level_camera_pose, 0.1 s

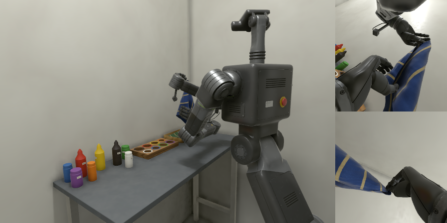R 114 22 1359, 71 5 70, -68 -17 71, 0, tips 10 50 122, 22 45 124, 0 54 128, -13 47 122, -28 49 110. L 113 200 1348, -53 -24 81, 69 44 58, 47, tips 15 -16 124, 21 -78 126, 4 -78 125, -13 -78 122, -28 -80 109. Base. Camera 448, 0 16 99, 100 3 0
R528506590571505570432483571000t500500500i500500500m500500500r500500500l500500500 L528550587447476581569544558047t500500500i500500500m500500500r500500500l500500500 B500500500

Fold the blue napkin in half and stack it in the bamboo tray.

R529505590571505570432483571000t509527484i497485492m504485493r500501500 L527550588448477583571542556047i499500499r500499500
